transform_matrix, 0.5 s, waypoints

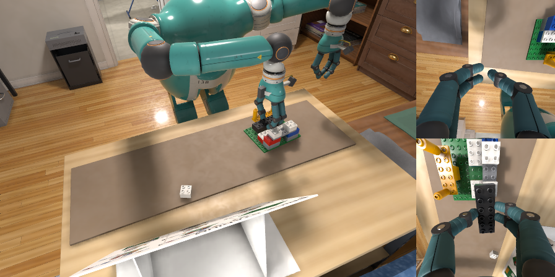R 512 19 909, 2 -1 -100, 99 10 2, 25, tips 0 -21 144, 12 22 146, -12 22 146. L 415 311 941, 1 0 -100, 0 -100 0, 7, tips 0 12 145, 12 -11 147, -12 -12 147. Base. Camera 1004 -380 1436, -67 26 -70, 41 91 -5
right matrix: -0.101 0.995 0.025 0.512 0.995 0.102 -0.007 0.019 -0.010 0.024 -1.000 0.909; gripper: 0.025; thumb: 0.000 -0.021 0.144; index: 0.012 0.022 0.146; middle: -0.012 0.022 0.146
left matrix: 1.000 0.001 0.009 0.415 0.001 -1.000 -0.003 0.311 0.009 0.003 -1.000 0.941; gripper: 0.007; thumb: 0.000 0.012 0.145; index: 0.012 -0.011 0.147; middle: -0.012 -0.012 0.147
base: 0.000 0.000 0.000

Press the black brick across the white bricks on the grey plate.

right matrix: -0.065 0.997 0.035 0.518 0.998 0.065 0.001 0.083 -0.001 0.035 -0.999 0.888; gripper: 0.010; thumb: 0.000 0.004 0.133; index: 0.012 0.001 0.138; middle: -0.012 0.000 0.138
left matrix: 1.000 0.002 0.009 0.415 0.002 -1.000 -0.006 0.312 0.009 0.006 -1.000 0.941; index: 0.012 -0.012 0.147
